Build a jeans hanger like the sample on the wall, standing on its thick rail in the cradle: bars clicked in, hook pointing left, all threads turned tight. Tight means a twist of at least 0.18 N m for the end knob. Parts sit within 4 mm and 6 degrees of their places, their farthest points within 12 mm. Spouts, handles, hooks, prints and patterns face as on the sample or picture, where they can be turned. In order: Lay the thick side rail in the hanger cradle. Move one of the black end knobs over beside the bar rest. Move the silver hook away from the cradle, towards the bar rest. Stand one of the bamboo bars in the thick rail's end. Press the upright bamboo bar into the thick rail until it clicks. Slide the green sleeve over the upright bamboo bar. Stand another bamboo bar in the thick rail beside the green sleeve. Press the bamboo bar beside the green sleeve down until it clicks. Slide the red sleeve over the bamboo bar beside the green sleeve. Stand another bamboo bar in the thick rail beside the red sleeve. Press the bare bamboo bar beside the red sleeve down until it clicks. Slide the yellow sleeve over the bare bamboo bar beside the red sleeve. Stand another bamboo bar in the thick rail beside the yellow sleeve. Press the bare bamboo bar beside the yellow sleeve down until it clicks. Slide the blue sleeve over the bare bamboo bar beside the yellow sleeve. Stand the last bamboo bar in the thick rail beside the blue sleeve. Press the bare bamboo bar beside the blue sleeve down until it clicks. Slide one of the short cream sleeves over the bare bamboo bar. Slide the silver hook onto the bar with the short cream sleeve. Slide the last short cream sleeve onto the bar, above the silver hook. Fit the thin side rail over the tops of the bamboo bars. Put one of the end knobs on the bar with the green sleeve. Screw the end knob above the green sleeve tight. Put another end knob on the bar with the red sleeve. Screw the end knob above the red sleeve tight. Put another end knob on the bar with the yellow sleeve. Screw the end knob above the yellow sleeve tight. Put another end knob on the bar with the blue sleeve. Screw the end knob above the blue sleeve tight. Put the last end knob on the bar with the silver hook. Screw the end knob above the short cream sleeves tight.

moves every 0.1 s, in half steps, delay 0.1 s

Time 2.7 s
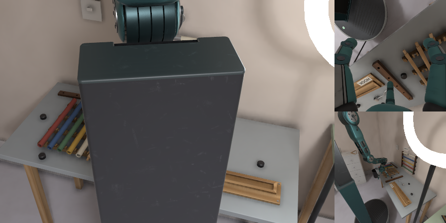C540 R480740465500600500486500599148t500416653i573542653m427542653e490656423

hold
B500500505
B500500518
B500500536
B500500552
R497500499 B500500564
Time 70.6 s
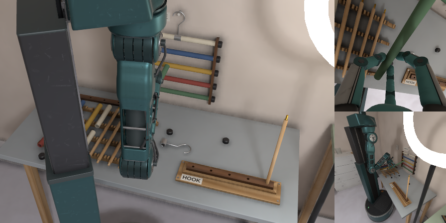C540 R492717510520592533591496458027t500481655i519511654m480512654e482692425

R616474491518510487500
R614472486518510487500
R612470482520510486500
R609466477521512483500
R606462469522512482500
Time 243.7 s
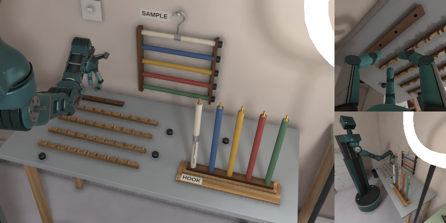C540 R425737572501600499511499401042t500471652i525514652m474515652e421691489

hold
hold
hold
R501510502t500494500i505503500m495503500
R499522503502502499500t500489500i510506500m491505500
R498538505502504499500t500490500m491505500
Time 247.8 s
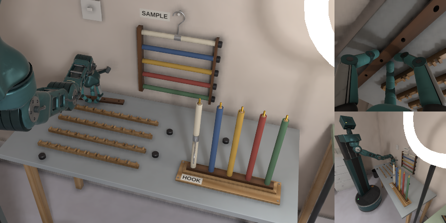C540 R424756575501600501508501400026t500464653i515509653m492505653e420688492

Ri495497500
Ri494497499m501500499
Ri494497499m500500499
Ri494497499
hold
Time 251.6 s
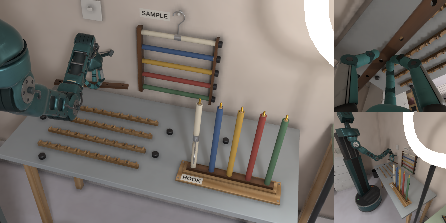C540 R431726559500600501507501400017t500464653i508504652m496503652e423687479

hold
hold
R509494496
R521488487500502500500
R542478477
R562468467498502501500
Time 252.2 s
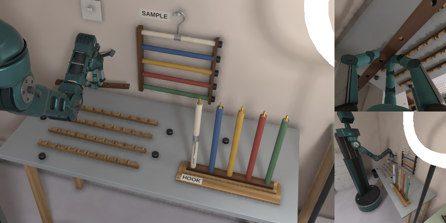C540 R434724558500600501507501400017t500464653i508504652m496503652e425688478

R581460457498504501500
R591454450498504501500
R597452447498504501500
R597450447498504501500
R596452445498506501500
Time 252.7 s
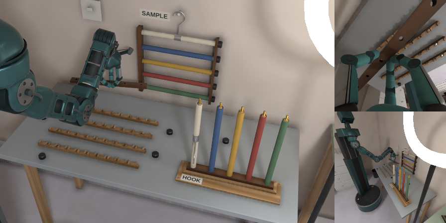C540 R453715548499600500504500400017t500465653i508504652m496503652e435688475

R593452444
R593452444498504501500
R593450444498504501500
R592452443499504503500
R591452441500504500500
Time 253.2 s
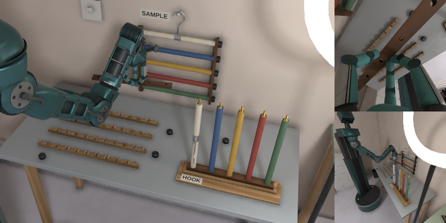C540 R478702534498600499500499400017t500465653i508504652m496503652e449684473

R590452439500504500500
R590450439500504500500
R590450439500506500500
R589452437
R587452436500504500500
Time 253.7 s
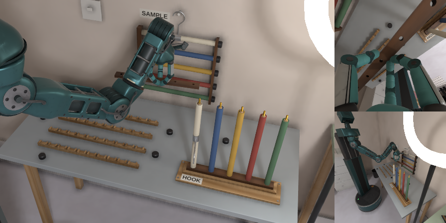C540 R501690519498600500496500400017t500465653i508504652m496503652e466676467

R586452435502504499500
R585452433502506499500
R584452431
R583452429502504499500
R581454426
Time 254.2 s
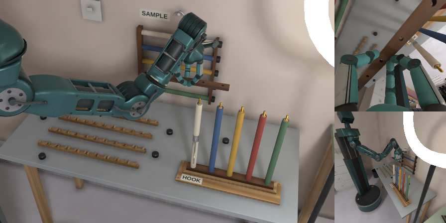C540 R526677500498600501492501400017t500465653i508504652m496503652e484661457

R577454421501504497500
R572456417
R568460412
R565464407499502498500
R562472404
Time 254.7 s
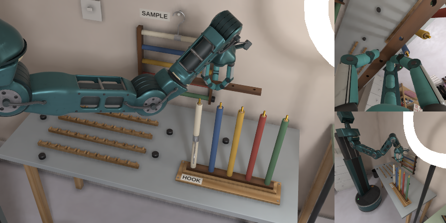C540 R543667481499600502490501401017t500465653i508504652m496503652e493650446

R559484403499502498500
R553500413
R547514429499502498500
R534522456
R521522480
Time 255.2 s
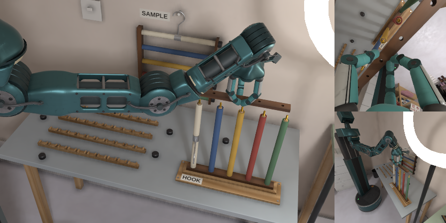C540 R559665457500600501488501401017t500465653i508504652m496503652e499637431

R509512496
R504504500
hold
hold
R503502510503500501500
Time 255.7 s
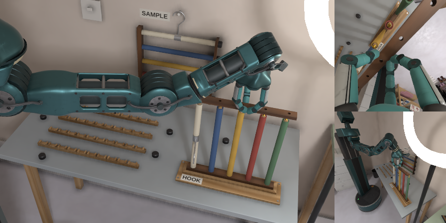C540 R561667456500600501488501401017t500465653i508504652m496503652e499636431

R506504521
R512506532504500500500
R511510535506500499500
R508514525
R504518512
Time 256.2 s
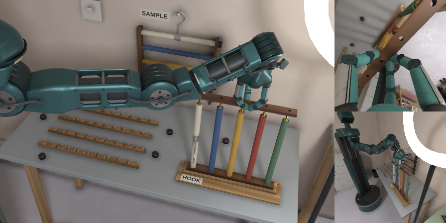C540 R563669462500600504488504401017t500465653i508504652m496503652e499633433

R504510503
hold
R500500500
hold
hold
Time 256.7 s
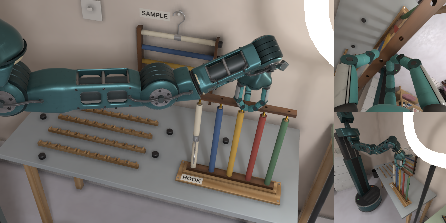C540 R564671463500600505488505401017t500465653i508504652m496503652e499633433

R500504500
R500508500
R500512500498502501500
R500512500
hold
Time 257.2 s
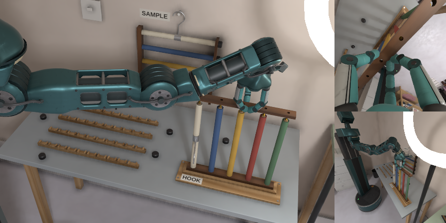C540 R564673463500600504488504401017t500465653i508504652m496503652e499634433

hold
hold
hold
R498506501
R498512501
R500516500
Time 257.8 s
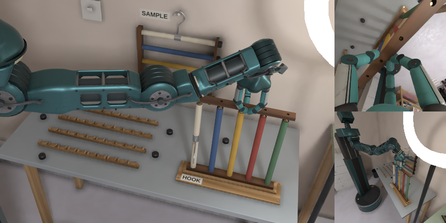C540 R563674463500600504487504401016t500465653i508504652m496503652e499635434

R500514500
hold
hold
hold
Rt500494500i503501500m497501500
hold
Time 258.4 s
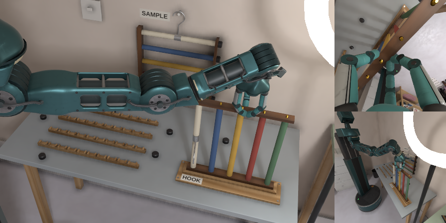C540 R563677463500600504487504401017t500464653i508504652m496503651e498637434

Rt500494500
Rt500493500i503501500m497501500
Rt500495500
R500500500t500498500i503501500m497501500
Ri503501500m497501500
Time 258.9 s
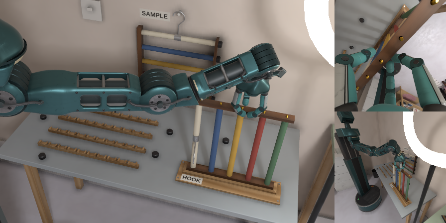C540 R563677463499600504487504401029t500455653i511506652m492505651e498637434

Rt500501500
Ri503501500m497502500
Ri503502500m497502500
Ri503502500m497502501
Ri504502501m496502501
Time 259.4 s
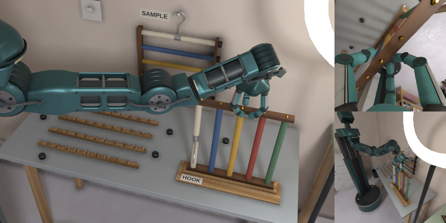C540 R563677463500600504487504401035t500455653i516509652m487507651e498637434

R500498500t500503500i507504501m489506501
R500490500t500508500
R498476501t500512500
R496454502500498500500t500512500
R493438508497494499500t500501500i499500499m501499500
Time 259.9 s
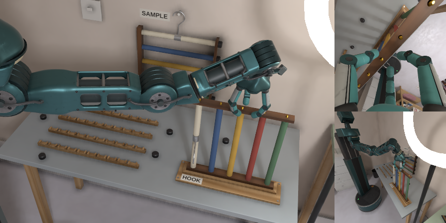C540 R563674463500600504487504401041t500465653i522513653m477513652e499636434

R487430531491474491500t500502499i495497498m506497498
R480434562484452481500t500505500i501501500m499500500
R477456588477430476500t500505499i498499499m502499499
R477482601473420473500t500507498i495497498m505497498
R477510601473414473500t500501500i501501500m499501500
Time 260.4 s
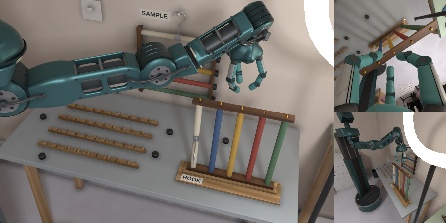C540 R559659476514599494525490404034t500472652i520512652m480512651e497624443

R478532594474414475500t500500501i504502501m496502501
R480556581475412477500m495503502
R484576571476412479500
R486594561475412481500
R485600555474412484500
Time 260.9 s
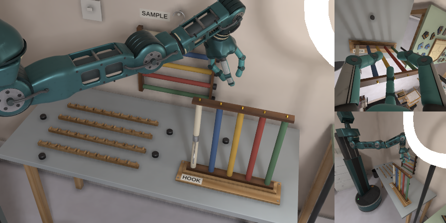C540 R555672498541591494579461452037t500473652i523513652m477513652e490627461

R480600546474412488500
R477596538475410490500
R471592532476408492500
R469590527475408495500
R462588523472410498500
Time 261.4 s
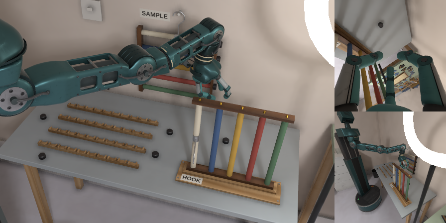C540 R549696509549587511582451530037t500473652i523513652m477513653e483642469

R459584521473410500500
R454580514473410500500
R448574508473410500500
R439570499472410503500
R429564493472408503500
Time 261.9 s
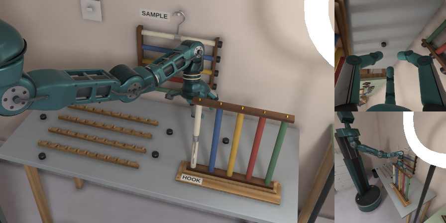C540 R537717513535591523531465589037t500473652i523513652m477513653e474659472

R419556482472410503500
R409548474473412505500
R403538463472414507500
R403528455472418507500
R406522446472422507500
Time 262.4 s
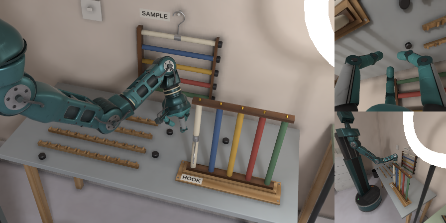C540 R512731505511598518452490587037t500473652i523513652m477513653e454689463

R409520443475426508500
R419516446477434507500
R432512454480446505500
R453508468487462504500
R470506479491476504500
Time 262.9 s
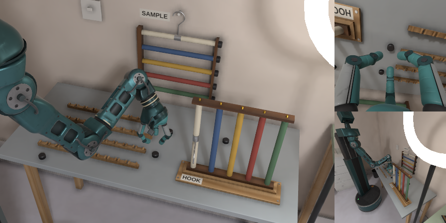C540 R493734492501600502414500552037t500473652i523513652m477513653e439702452

R487502491496488502500
R496502497498496501500
R500500500
hold
B501500501
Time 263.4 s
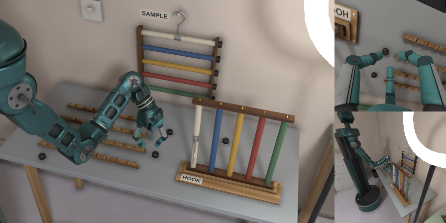C540 R491735490500600500412500547037t500473652i523513652m477513653e438703450

B508500508
B521500521
R502502504 B536501537
B548502550
B557503559
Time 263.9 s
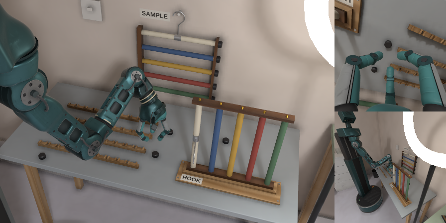C540 R496735503501600501408500539037t500473652i523513652m477513653e447703458

B562504563
B562504563
B558503558
B549502548
B537501537
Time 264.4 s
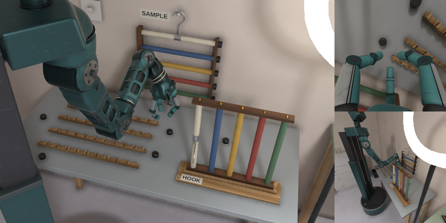C540 R503735532500600500402500520037t500473652i523513652m477513653e461703476

B522501523
R496496496
R497496495
hold
hold
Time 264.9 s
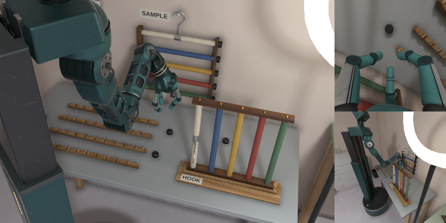C540 R503735539500600500401500515037t500473652i523513652m477513653e466703484

hold
hold
hold
hold
R509500496500502500500
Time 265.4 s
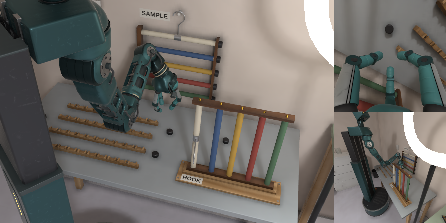C540 R503735540500600500401500515037t500473652i523513652m477513653e466703484

R522502491
R544502485500506500500
R563502478500510500500
R584502467500512500500
R597504461500514500500
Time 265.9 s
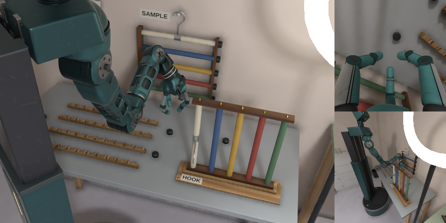C540 R516735535500600500402500521037t500473652i523513652m477513653e472702483

R603506460500514500500
R603506460499514498500
R602508458499516498500
R602510458499516498500
R602514458500514500500
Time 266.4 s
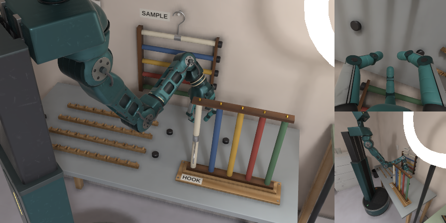C540 R540737526500600500405500533037t500473652i523513652m477513653e482699483

R597516458500514500500
R586522461501512497500
R570524469501510497500
R546520479
R529512487499504498500
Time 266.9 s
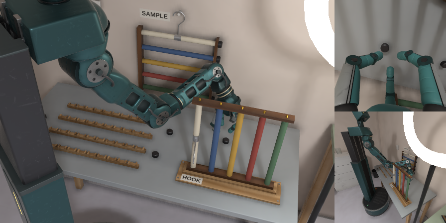C540 R562742517500600500409500542037t500473652i523513652m477513653e495694482

R513508494
hold
hold
hold
R500506500
R501514502
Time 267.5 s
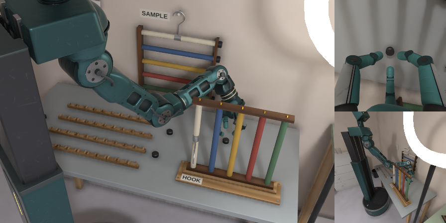C540 R564744515500600500410500543037t500473652i523513652m477513653e497692482

R501530502503502501500
R501540502
R500544500
R500540500
R501530502
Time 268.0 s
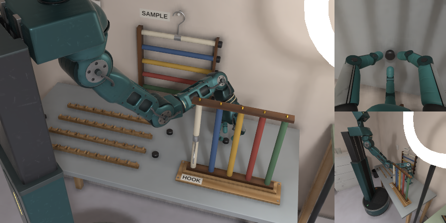C540 R564751516500600501410499544037t500473652i523513652m477513653e497692482

R500520500
R500510500
hold
hold
hold
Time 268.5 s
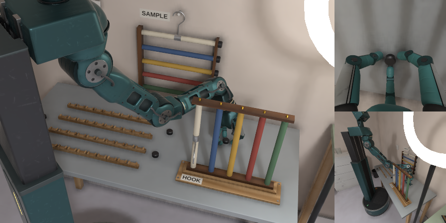C540 R564756516500600501410500544037t500473652i523513652m477513653e497692482

hold
Rt500505500i496498500m504497500
hold
Rt500505500m505497500
Rt500505500i496498500m505497500
Rt500505500i496498500m505497500
Rt500505500i496498500m505497500
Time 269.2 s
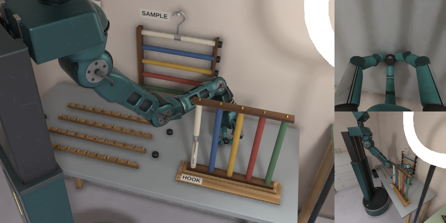C540 R564756516500600501410500544024t500480653i518510652m483510653e497692482

Rt500501499i499499499m502499499
Rt500507497i492495496m509495495
Rt500513493i484491491m517490490
Rt500516492i480489489m520488488
R500496500i481489489
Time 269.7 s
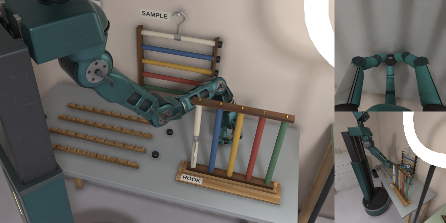C540 R564756516500600501410500544020t500483652i516509652m485509652e497692482

R500486500
R501468502
R501452502
R500450500
R500460500
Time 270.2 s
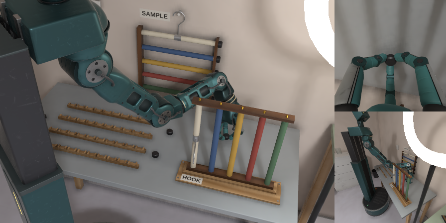C540 R564748516500600501410500544019t500483651i516509652m485509652e497692482

R500478500
R500490500
hold
hold
R500500500
R500496500
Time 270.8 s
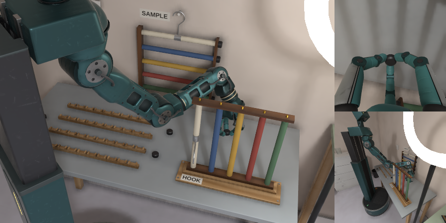C540 R564745516500600501410500544019t500483651i516509652m485509652e497692482

R500488500e501488502
R500478500e501476502
R500466500e501462502
R500456500e501456502
R500446500e501452502
